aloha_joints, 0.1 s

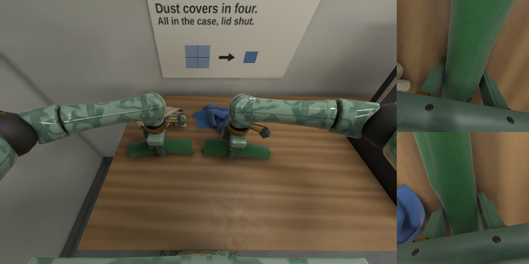R joints 86 32 -98 99 103 -92 11, 472 -126 19, 0 1 -100, -100 7 0, 47. L joints 81 33 -91 98 103 -98 6, 481 139 17, 0 1 -100, -100 0 0, 52. Torso joints 288. Base. Head 0 52. Camera 162 0 517, 62 0 -78, 0 -100 0
[1.414, 0.571, -1.595, 1.703, 1.794, -1.706, 0.112, 0.47, 1.494, 0.554, -1.702, 1.736, 1.805, -1.610, 0.197, 0.43, 0.288, 0.000, 0.000, 0.000, 0.001, 0.901]

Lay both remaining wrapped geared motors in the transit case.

[1.415, 0.571, -1.594, 1.701, 1.796, -1.706, 0.111, 0.44, 1.495, 0.555, -1.702, 1.739, 1.806, -1.611, 0.199, 0.40, 0.288, 0.000, 0.000, 0.000, 0.001, 0.900]
